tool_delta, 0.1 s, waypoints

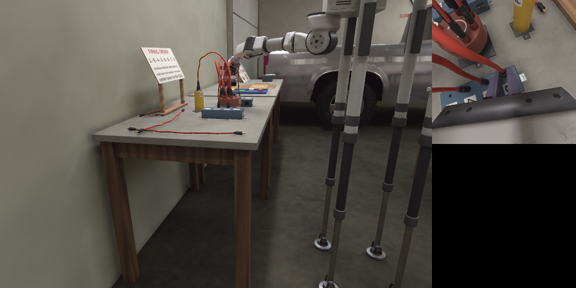R 41 225 1689, -29 74 -61, -91 -1 42, 14. Base. Camera 1102, -1 31 95, 100 3 0

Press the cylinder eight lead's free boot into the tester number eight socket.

R493500508500500500486 B500500500
